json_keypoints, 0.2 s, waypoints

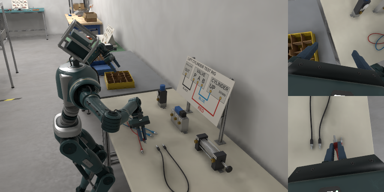R 319 -414 77, 7 -54 -84, -99 -13 0, 13. L 370 359 234, 52 -28 -80, -48 -88 -1, 110. Base. Camera -82 -1496 907, 31 84 -44, 94 -34 1
{"right": {"points": [310.8, -349.4, 178.4, 335.1, -411.7, 77.4, 302.8, -415.9, 77.5]}, "left": {"points": [306.9, 392.8, 330.2, 338.2, 302.1, 233.2, 401.0, 415.9, 234.1]}, "base": [0.0, 0.0, 0.000]}

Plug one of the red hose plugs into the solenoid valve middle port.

{"right": {"points": [325.4, -335.1, 191.4, 353.8, -394.3, 90.5, 334.3, -400.2, 90.5]}, "left": {"points": [307.0, 392.9, 329.9, 338.3, 302.1, 233.0, 401.0, 416.0, 233.8]}, "base": [-0.1, 0.0, 0.000]}
